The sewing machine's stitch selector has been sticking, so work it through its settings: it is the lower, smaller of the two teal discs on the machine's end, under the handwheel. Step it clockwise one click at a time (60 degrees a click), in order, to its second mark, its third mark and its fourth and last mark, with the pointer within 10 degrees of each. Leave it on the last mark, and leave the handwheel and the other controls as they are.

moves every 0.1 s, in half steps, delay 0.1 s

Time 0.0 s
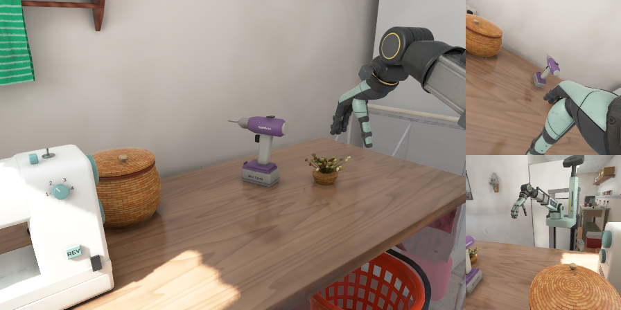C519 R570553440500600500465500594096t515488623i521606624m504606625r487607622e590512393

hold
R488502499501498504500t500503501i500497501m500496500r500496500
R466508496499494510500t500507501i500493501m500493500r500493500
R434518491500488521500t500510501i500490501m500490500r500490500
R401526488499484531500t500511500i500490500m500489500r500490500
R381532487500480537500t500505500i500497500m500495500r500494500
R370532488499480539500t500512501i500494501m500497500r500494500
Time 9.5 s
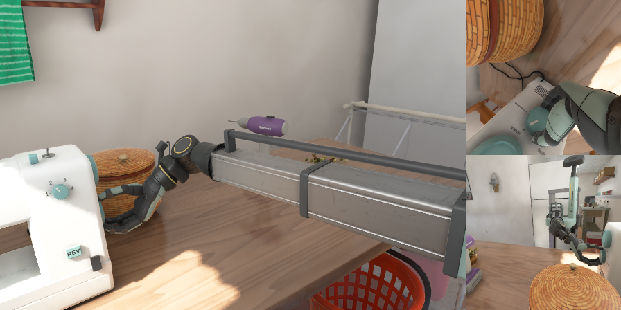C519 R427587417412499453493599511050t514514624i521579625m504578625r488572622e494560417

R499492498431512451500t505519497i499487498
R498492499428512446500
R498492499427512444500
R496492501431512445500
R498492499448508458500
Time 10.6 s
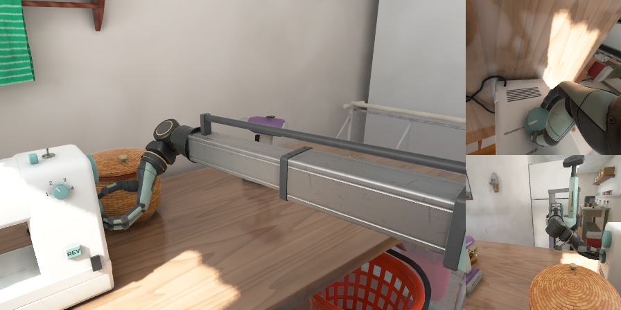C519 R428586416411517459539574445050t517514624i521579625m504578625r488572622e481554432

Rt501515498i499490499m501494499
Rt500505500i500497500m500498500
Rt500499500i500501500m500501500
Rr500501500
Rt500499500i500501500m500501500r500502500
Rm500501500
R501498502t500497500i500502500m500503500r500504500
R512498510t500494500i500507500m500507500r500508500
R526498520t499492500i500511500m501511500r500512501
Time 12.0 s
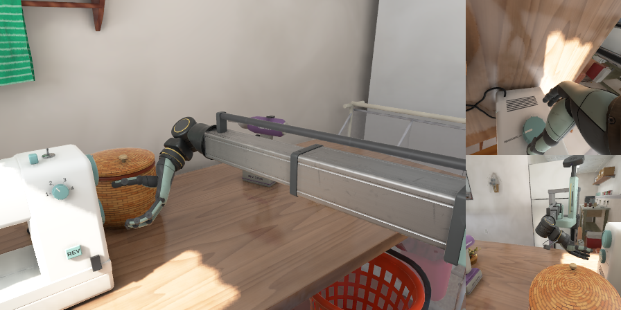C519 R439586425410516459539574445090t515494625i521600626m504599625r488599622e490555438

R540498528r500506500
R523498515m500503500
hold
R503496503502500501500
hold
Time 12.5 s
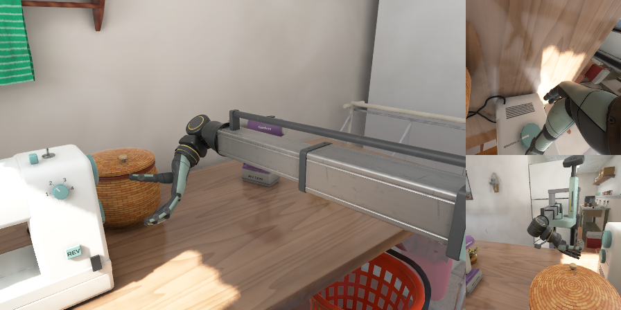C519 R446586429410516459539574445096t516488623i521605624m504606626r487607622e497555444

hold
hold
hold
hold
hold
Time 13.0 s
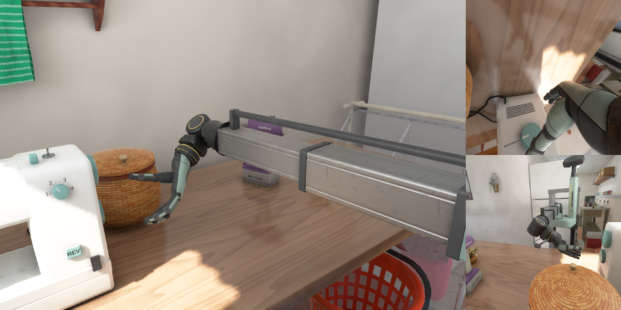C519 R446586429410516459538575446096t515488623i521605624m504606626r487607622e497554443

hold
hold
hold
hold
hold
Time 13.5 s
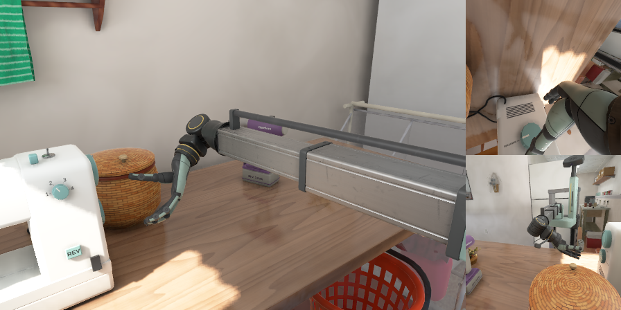C519 R446586429410516459538575446096t515488623i521605624m504606626r487607622e497554443

done
